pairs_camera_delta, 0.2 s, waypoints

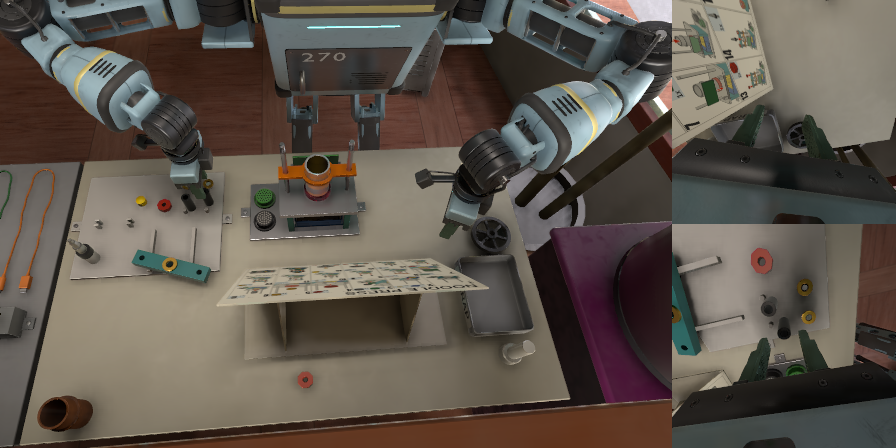R -300 -87 905, -3 44 90, -8 -90 44, 41. L 228 -8 820, -4 44 90, 36 -83 43, 54. Base. Camera 866, 4 -44 -90

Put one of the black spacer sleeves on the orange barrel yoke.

R: position x=-1 y=+14 z=+28 rotation rx=-0.2 ry=+0.0 rz=+0.0 | L: position x=-1 y=+0 z=+0 | base forward=+0 left=+0 turn_left=+0.0
